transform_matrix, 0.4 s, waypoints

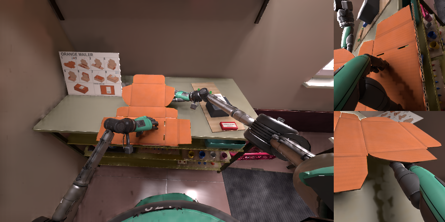R 647 -134 24, 22 30 -93, 55 75 37, 30, tips 57 103 75, 26 143 97, 4 154 102, -18 145 97, -40 123 85. L 456 56 22, 32 3 -95, -30 95 -7, 96, tips 17 8 124, 21 -106 124, 3 -106 125, -13 -107 122, -28 -104 102. Base. Head -7 44. Camera 106 -10 550, 68 -9 -73, -12 -99 1
right matrix: -0.804 0.552 0.222 0.647 0.595 0.747 0.296 -0.134 -0.002 0.370 -0.929 0.024; gripper: 0.030; thumb: 0.057 0.103 0.075; index: 0.026 0.143 0.097; middle: 0.004 0.154 0.102; ring: -0.018 0.145 0.097; little: -0.040 0.123 0.085
left matrix: -0.900 -0.296 0.320 0.456 -0.301 0.953 0.034 0.056 -0.316 -0.066 -0.947 0.022; gripper: 0.096; thumb: 0.017 0.008 0.124; index: 0.021 -0.106 0.124; middle: 0.003 -0.106 0.125; ring: -0.013 -0.107 0.122; little: -0.028 -0.104 0.102
base: 0.000 0.000 0.000
head: -0.121 0.759

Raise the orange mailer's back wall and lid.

right matrix: -0.803 0.553 0.220 0.640 0.595 0.746 0.297 -0.133 0.001 0.370 -0.929 0.028; gripper: 0.031; thumb: 0.058 0.103 0.074; index: 0.026 0.144 0.096; ring: -0.018 0.145 0.098; little: -0.040 0.123 0.086
left matrix: -0.947 -0.179 0.266 0.466 -0.151 0.981 0.120 0.058 -0.282 0.073 -0.957 0.015; thumb: 0.016 0.012 0.123; middle: 0.004 -0.105 0.126
